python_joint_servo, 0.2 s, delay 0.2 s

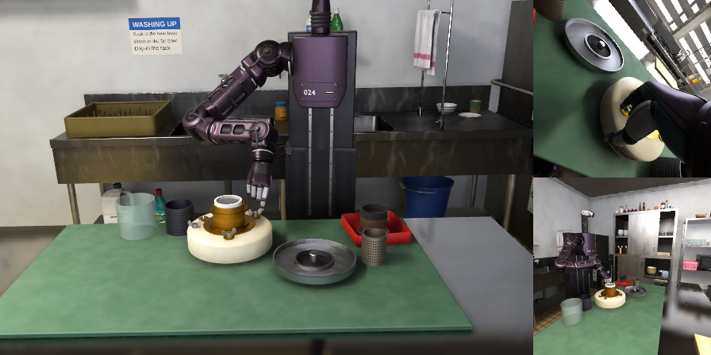R joints 31 47 -60 124 15 -80 61, 425 -139 95, 0 -7 -100, 100 7 0, 33, tips 13 6 105, 12 66 106, 6 36 62, -8 33 56, -18 32 50. Torso joints 749. Base. Camera 1669 64 601, -94 -14 -32, -15 99 -2
arm.servo_j([0.535, 0.827, -1.054, 2.169, 0.269, -1.391, 1.066])
arm.gripper.move(0.033)
arm.move_thumb(0.013, 0.006, 0.105)
arm.move_index(0.012, 0.066, 0.106)
arm.move_middle(0.006, 0.036, 0.062)
arm.move_ring(-0.008, 0.033, 0.056)
arm.move_little(-0.018, 0.032, 0.050)
torso.move(0.749)
base.move(0.000, 0.000, 0.000)

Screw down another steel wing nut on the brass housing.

arm.servo_j([0.560, 0.852, -1.028, 2.098, 0.326, -1.316, 1.017])
arm.gripper.move(0.036)
arm.move_thumb(0.013, 0.006, 0.104)
arm.move_index(0.014, 0.074, 0.106)
arm.move_little(-0.018, 0.033, 0.049)
